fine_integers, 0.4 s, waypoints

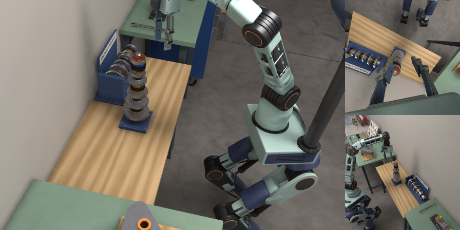R 476 -128 429, 1 2 -100, -40 92 1, 60. Base. Camera 639 1014 1136, -15 -72 -68, -99 12 9
47552,-12824,42901,-6386,30667,224,5990,0,0,0

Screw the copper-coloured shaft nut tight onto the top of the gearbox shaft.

46665,-12624,43001,-6437,30735,111,5990,38,-37,-4
